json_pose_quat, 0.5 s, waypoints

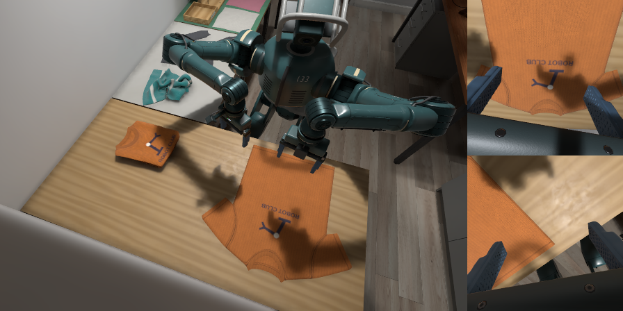R 397 -60 986, 0 1 -100, -26 -97 -1, 101. L 417 177 1043, 6 1 -100, -3 100 0, 101. Base. Camera 816 183 1673, -43 -25 -87, -52 86 1
{"right": {"position": [0.397, -0.060, 0.986], "rotation": [0.003, -0.991, 0.131, -0.002], "gripper": 0.101}, "left": {"position": [0.417, 0.177, 1.043], "rotation": [0.032, -0.014, 0.999, 0.003], "gripper": 0.101}, "base": [0.000, 0.000, 0.000]}

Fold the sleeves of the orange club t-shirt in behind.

{"right": {"position": [0.386, -0.047, 0.977], "rotation": [0.002, -0.966, 0.257, -0.003], "gripper": 0.092}, "left": {"position": [0.454, 0.174, 1.026], "rotation": [0.067, -0.024, 0.997, 0.006], "gripper": 0.092}}
